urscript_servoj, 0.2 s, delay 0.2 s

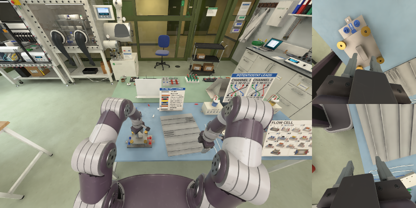R joints 25 12 38 111 0 19 -115, 335 -316 174, 1 0 -100, 100 0 1, 64. L joints -9 33 34 85 -1 28 61, 460 126 129, 0 1 -100, 77 -64 0, 39. Torso joints 838. Base. Camera 25 -2 868, 72 -1 -69, -1 -100 0
servoj([0.4341, 0.2068, 0.6672, 1.9297, 0.0037, 0.3294, -2.0099]) # right
rq_move(81) # right
servoj([-0.1598, 0.5705, 0.5929, 1.4887, -0.0190, 0.4876, 1.0578]) # left
rq_move(150) # left
set_torso([0.838])
set_base([0.000, 0.000, 0.0000])

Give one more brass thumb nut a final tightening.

servoj([0.4348, 0.2069, 0.6672, 1.9297, 0.0050, 0.3296, -2.0117]) # right
servoj([-0.2216, 0.6656, 0.5331, 1.3700, -0.0077, 0.5703, 1.9464]) # left
set_base([0.000, 0.000, -0.0001])
